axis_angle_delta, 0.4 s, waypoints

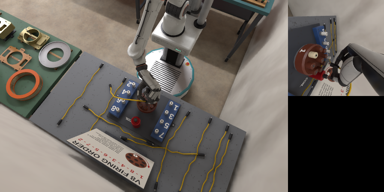R 659 104 176, 79 6 -61, -8 100 0, 1, tips 26 50 154, 26 81 156, 9 65 88, -14 61 79, -31 60 72. Base. Camera 951 263 1129, -32 -18 -93, -48 88 -1

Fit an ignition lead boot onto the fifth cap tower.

position: 1.1 0.3 -0.9; rotation: 0.94 -0.30 0.16 0.3; gripper: 0.0; thumb: 0.2 1.6 -0.7; index: 0.2 -1.4 -0.7; middle: 0.0 -0.2 0.1; ring: 0.0 0.0 -0.1; little: 0.1 0.0 0.0
base: 0.0 0.0 0.0
